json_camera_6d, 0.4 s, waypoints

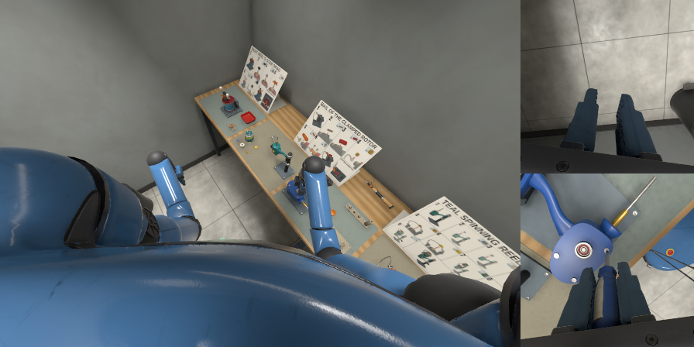R 193 80 824, 0 48 88, -6 88 -48, 24. L -410 50 889, 0 48 88, -95 27 -15, 23. Base. Camera 936, 0 -48 -88
{"right": {"position": [0.193, 0.080, 0.824], "rotation": [0.998, 0.056, -0.030, -0.063, 0.876, -0.478], "gripper": 0.024}, "left": {"position": [-0.410, 0.050, 0.889], "rotation": [0.307, 0.836, -0.454, -0.952, 0.270, -0.147], "gripper": 0.023}, "base": [0.000, 0.000, 0.000]}

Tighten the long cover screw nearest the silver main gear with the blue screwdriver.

{"right": {"position": [0.194, 0.080, 0.826], "rotation": [0.505, 0.757, -0.415, -0.863, 0.444, -0.241], "gripper": 0.000}, "left": {"position": [-0.410, 0.050, 0.889], "rotation": [0.307, 0.836, -0.454, -0.952, 0.270, -0.147], "gripper": 0.023}, "base": [0.000, 0.000, 0.000]}
